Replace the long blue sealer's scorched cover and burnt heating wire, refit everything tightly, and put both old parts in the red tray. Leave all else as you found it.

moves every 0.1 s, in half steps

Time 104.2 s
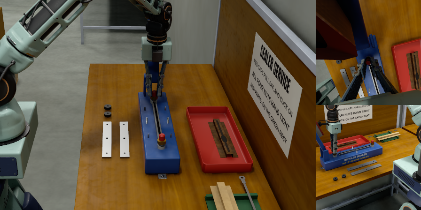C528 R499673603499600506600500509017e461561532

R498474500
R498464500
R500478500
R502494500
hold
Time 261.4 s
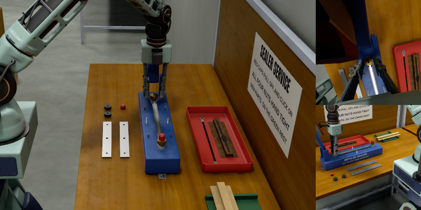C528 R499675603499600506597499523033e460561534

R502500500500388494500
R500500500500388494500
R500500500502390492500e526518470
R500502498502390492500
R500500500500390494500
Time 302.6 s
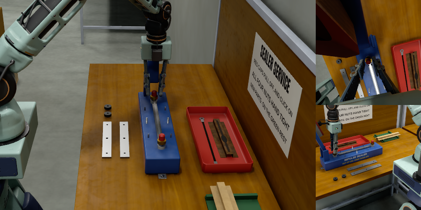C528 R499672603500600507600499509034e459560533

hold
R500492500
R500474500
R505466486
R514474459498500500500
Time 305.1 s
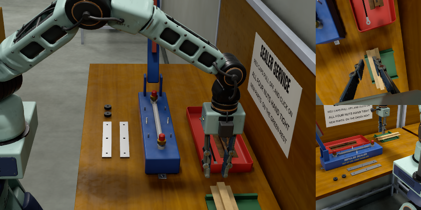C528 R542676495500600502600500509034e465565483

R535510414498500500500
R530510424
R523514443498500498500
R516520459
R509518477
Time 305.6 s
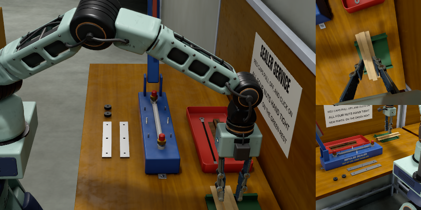C528 R549680478500600501600500509034e469573476

R506510492498500500500
hold
hold
hold
R498512500
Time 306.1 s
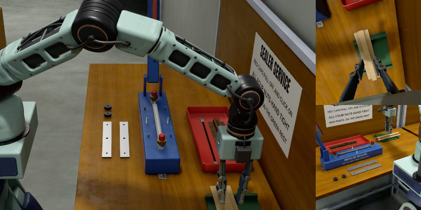C528 R549681478500600500600500509034e470574476

R498526502
R500530502
R500526500
R500522498
R500518500
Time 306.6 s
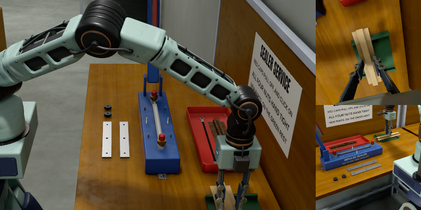C528 R549688478500600500600500509034e471577475

R500510500
hold
hold
R500500500500500500466
hold
hold
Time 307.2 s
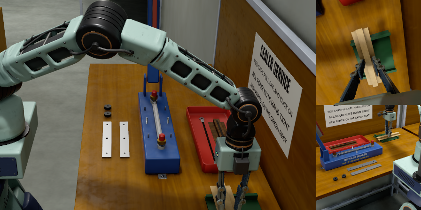C528 R549689478500600500600500509025e472577475

hold
hold
hold
R498498500
R498488502
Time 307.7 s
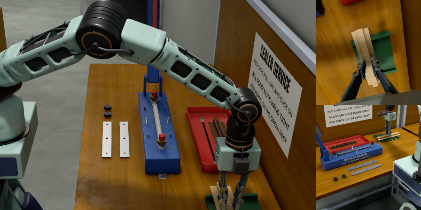C528 R549689478500600500600500509019e472577475

R498476506
R491474521
R480478537
R473480552
R468480564
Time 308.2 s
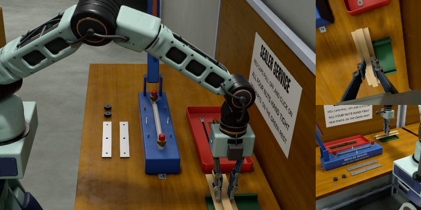C528 R545683485500600500600500509019e468570479

R462478574e479462525
R459476583e478462527
R457474589
R455474593
R453474595
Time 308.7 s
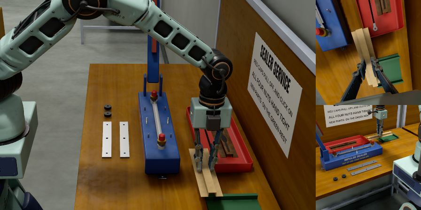C528 R534677508500600500600500509019e462560488

R453474593
R453474591
R453474591
R453474593
R455474593
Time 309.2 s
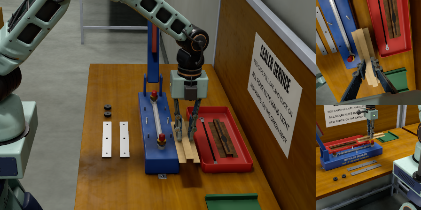C528 R521669533500600500600500509019e455551499

R453476591
R455476591
R457476587
R461478580
R462484572
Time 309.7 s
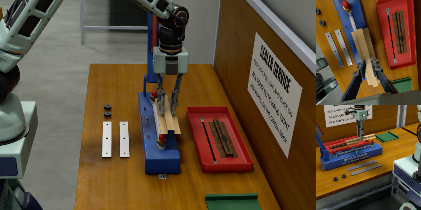C528 R509663557500600499600500509019e450547510

R468492566
R475512552
R484534535
R491544517
R496542506502500500500
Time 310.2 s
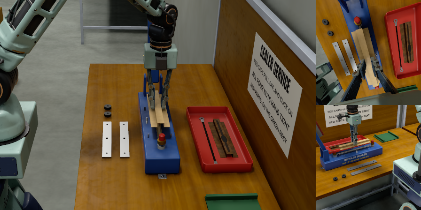C528 R502668569500600499600501509019e452549516

R500534500
R500528498
R500516500
hold
R500498500
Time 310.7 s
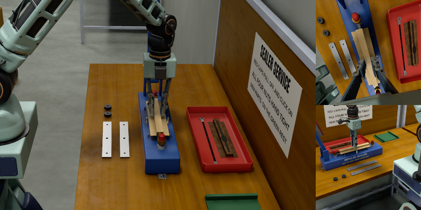C528 R502674569500600500600500509019e455551516

hold
R500500500
R502506500
R502510500
R502514500
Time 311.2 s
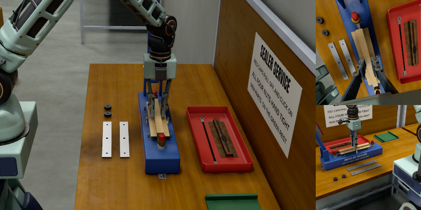C528 R503675569500600500600500509019e455552517

R500516500
R500516500
R500514500
R500512500
R500510498
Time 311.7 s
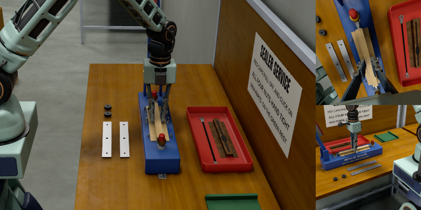C528 R503679569500600500600500509019e457553517

hold
R500504500500498500500
hold
hold
R500504500500500500521
hold
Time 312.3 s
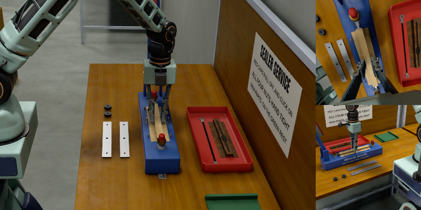C528 R503679569500600500600500509022e457554518

hold
hold
hold
hold
R500490500
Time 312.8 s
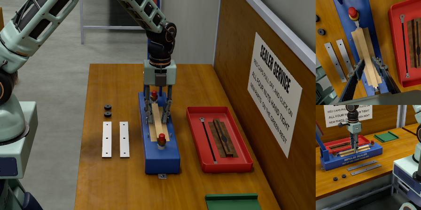C528 R503680569500600500600500509038e457554518

R500474500
R486466499
R460470496
R432480494
R413486491
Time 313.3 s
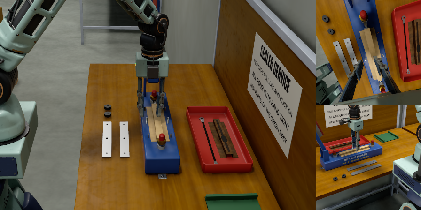C528 R495673568500600500600500510041e449548516

R409502489
R419526493
R444548495
R474560495
R492560498
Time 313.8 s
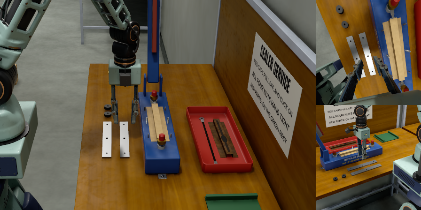C528 R477681566500600500600500510041e444545518

R498552500500502500500
R500534500
hold
hold
hold
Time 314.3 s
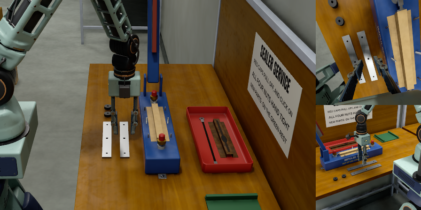C528 R477689566500600500600500509041e449548521

hold
R500512500
R500524500
R500528500
R500524500
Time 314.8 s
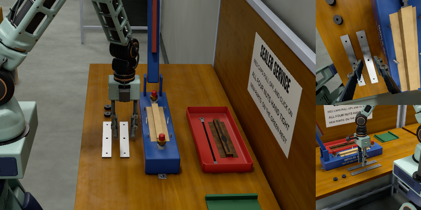C528 R477693566500600500600500509041e451550523

R500518500
R500514500
hold
R500504500
hold
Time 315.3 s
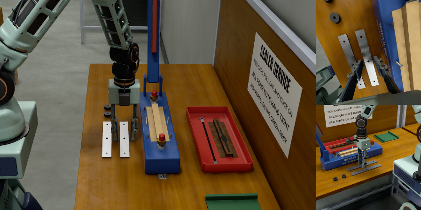C528 R477695566500600500600500509041e453551524

hold
R500504500500500500460
hold
hold
hold
hold
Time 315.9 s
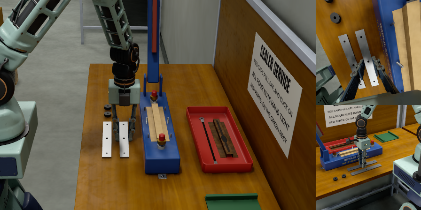C528 R476695566500600500600500509028e453551524

hold
R502496500
R500486500
R500470500
R500458500e479480475
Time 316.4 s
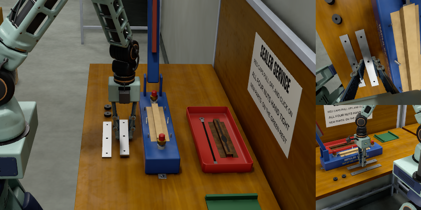C528 R476692566500600500600500509027e451550523

R500446500e472478470
R502436500
R516434501
R538438506
R560452507
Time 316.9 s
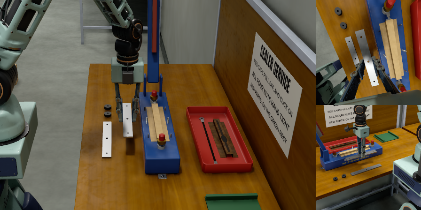C528 R481676566500600500600500509027e443544516

R573476508
R579490508
R575496508
R566498506
R558498507
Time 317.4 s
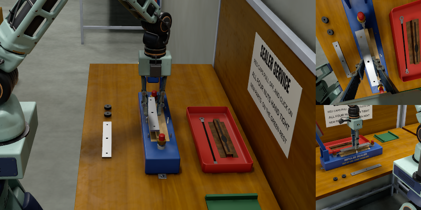C528 R500672568499600500600501509027e453550516

R550500505
R544500503
R534506504
R518514503500498500500
R508514502
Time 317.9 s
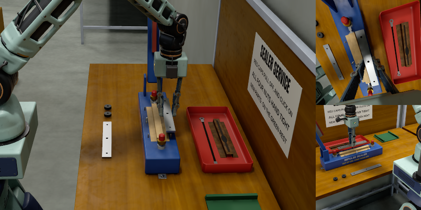C528 R511674570499600500600501509027e459556517

hold
R500500500
hold
hold
R500504500
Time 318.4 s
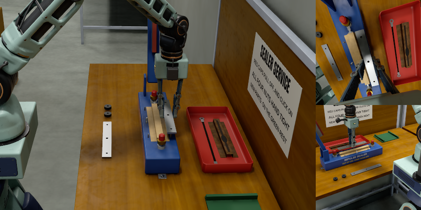C528 R511674570500600500600500510027e460556517

R500508502
R500508502498500500500
R500506500
R500506500
R500506500
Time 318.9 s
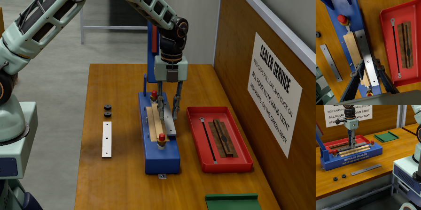C528 R511677570500600499600501510027e461557518

R500506500
R500506500
hold
hold
R500504498500500498510
R500504498500500498505
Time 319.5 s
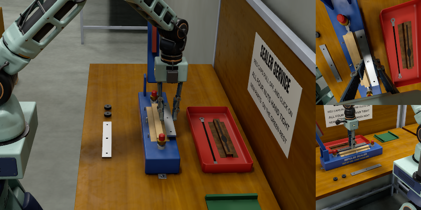C528 R511677570500600499600500510029e461557518

R500504498500500500500
hold
R500504500
hold
hold
R500488500500500500508
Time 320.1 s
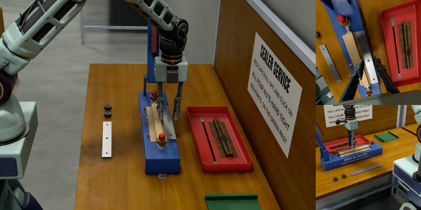C528 R511677570500600499600500510032e461557518

R496472498
R480462497
R458468496
R434486494
R415506491
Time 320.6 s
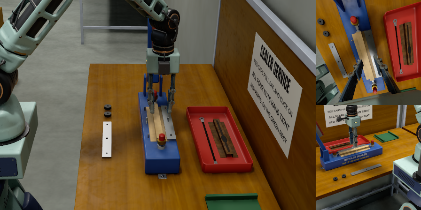C528 R502670569500600499600500510041e453550516

R407514491
R401516492
R401516492
R403518492
R409522491502500502500
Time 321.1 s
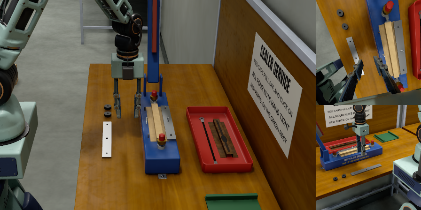C528 R476675566501600499600499510041e439542516

R419528493
R444540495
R468550496
R486550499
R496540500
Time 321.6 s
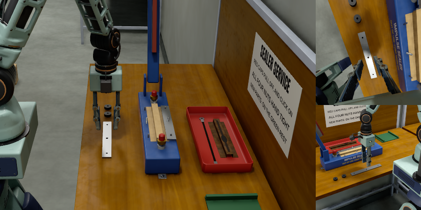C528 R463686565500600500600500510041e440543520

R500524500
hold
hold
hold
R500512500
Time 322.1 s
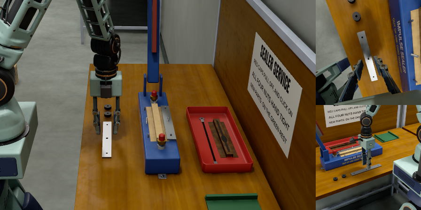C528 R463689565500600500600500510041e442544522

R500524500
R500526500
R500522498
R500518498
R500514500
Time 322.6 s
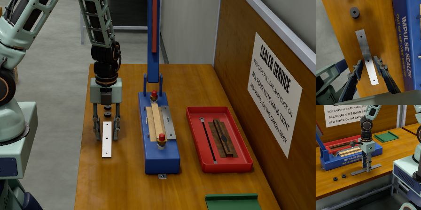C528 R463695565500600500600500510041e446547525

R500508502
hold
hold
R500504500500500498490
R500504500500500498490
R500504500500502500461
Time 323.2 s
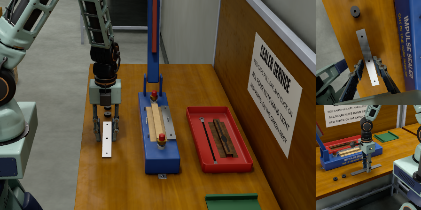C528 R462695565500600500599500510031e446548526

R504504500
R504504500500500498500
hold
R502496500
R502484500
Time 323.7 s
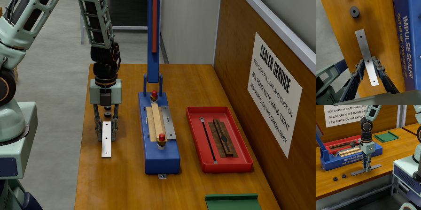C528 R463695565500600500600500509027e446548526

R506470502
R518460501
R534456502500500502500
R546452505
R558448507e504496468
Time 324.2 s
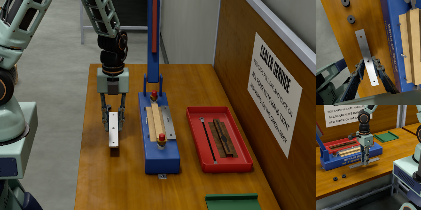C528 R470685565500600500600500510027e443544519

R566446506
R566448506
R562450506
R556458507
R554466505
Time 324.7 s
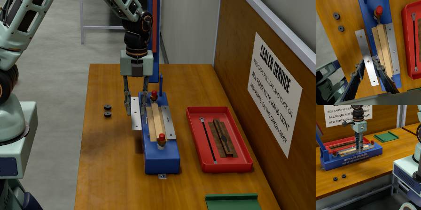C528 R487671567500600500600500510027e445545514

R544486503
R530510502
R516526501
R506528502
R500520502
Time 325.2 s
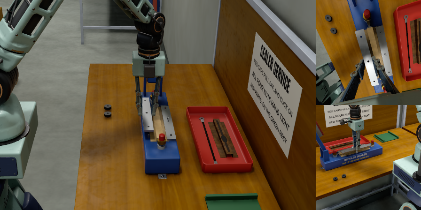C528 R494673568500600500600500509027e450548515

R500510500
hold
hold
hold
R500502500
R500508500
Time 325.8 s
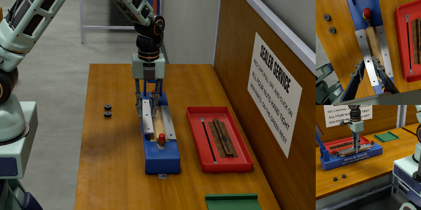C528 R494675568500600500600500509027e451549515

R500510500
R500508500
R500506500
R500506500
R500506500
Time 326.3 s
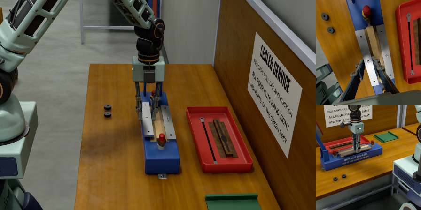C528 R494677568500600500600500509027e452550516

R500504500
R500504500
hold
hold
R500504500498500502510
R500504500498500502505
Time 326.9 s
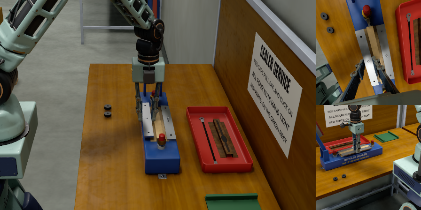C528 R494677568500600500600500509030e452550516

hold
hold
hold
hold
R498486500500496500503
R496472504500490500500
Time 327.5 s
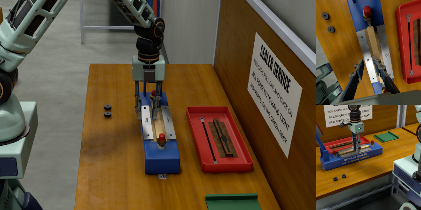C528 R494675568500600499599500512036e452549516

R483472523500480500500
R468488544500472502500
R454506563500466502500
R444518575500464500500
R440522580500462500500
